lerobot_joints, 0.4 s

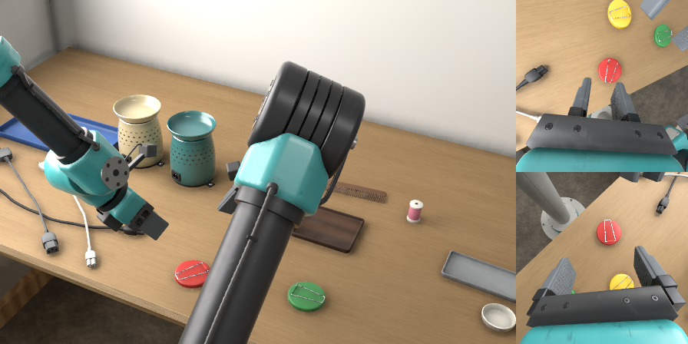R joints -10 43 91 18 68 40, 576 -95 121, -39 51 -76, 63 76 19, 94. L joints -21 30 130 5 -5 -18, 523 57 118, 40 -45 -80, -54 -82 19, 34. Camera -238 -430 881, 76 28 -59, 37 -93 3
{"right_j1.pos": -10.0, "right_j2.pos": 43.4, "right_j3.pos": 91.3, "right_j4.pos": 17.9, "right_j5.pos": 67.6, "right_j6.pos": 40.1, "right_grip.pos": 100, "left_j1.pos": -21.2, "left_j2.pos": 29.9, "left_j3.pos": 129.6, "left_j4.pos": 5.1, "left_j5.pos": -5.0, "left_j6.pos": -17.9, "left_grip.pos": 37}

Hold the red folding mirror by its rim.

{"right_j1.pos": -9.8, "right_j2.pos": 50.6, "right_j3.pos": 90.6, "right_j4.pos": 30.2, "right_j5.pos": 69.2, "right_j6.pos": 48.1, "right_grip.pos": 100, "left_j1.pos": -25.1, "left_j2.pos": 35.6, "left_j3.pos": 134.4, "left_j4.pos": 12.7, "left_j5.pos": -22.0, "left_j6.pos": -31.0, "left_grip.pos": 37}
